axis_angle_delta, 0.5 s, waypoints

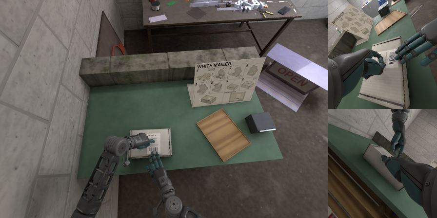R 222 30 889, 31 9 -95, 90 29 33, 29, tips 55 104 75, 27 143 97, 5 153 102, -17 144 99. L 359 102 950, -4 8 -100, -46 88 9, 0, tips 33 -78 95, 29 -110 121, 5 -40 64, -10 -38 59. Base. Head -5 66. Camera 220 -5 1742, 41 -4 -91, -9 -100 0

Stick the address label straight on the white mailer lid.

right position: -0.3 0.0 -0.3; rotation: -0.26 0.95 0.19 1.1; gripper: 2.6; thumb: 0.0 0.0 0.0; index: 0.0 0.0 0.0; middle: 0.1 -0.6 0.7; ring: 0.0 0.2 -0.1
left position: 1.7 -0.1 -0.3; rotation: 0.91 0.42 -0.05 1.0; thumb: 0.0 -0.1 -0.1; index: -0.1 0.1 0.1; middle: 0.0 0.0 0.0; ring: 0.0 0.0 0.0
base: 0.0 0.0 0.0
